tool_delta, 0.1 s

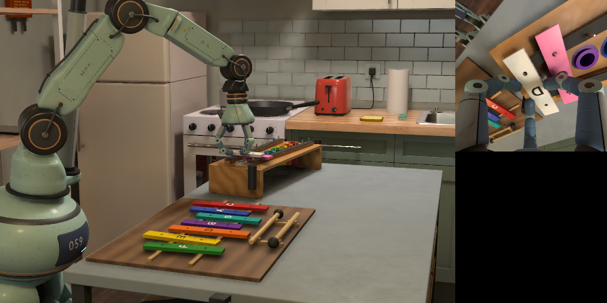R 32 367 1898, 4 100 -6, 100 -3 5, 34, tips 0 -25 132, 25 15 133, -20 9 131. Base. Camera 483, 0 19 98, 100 1 0

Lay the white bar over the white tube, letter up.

R500500507499500500485t500503499i492495496m505502498 B500500500
